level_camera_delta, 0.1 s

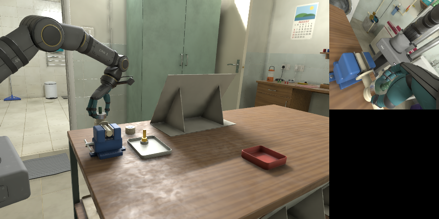R -232 231 791, 0 100 0, -60 0 -80, 37, tips 13 13 105, 20 63 105, 5 63 105. Base. Camera 350, 1 25 97, 100 -4 0

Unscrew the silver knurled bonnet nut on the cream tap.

R500500500500500500505t500497500i500503500m500503501
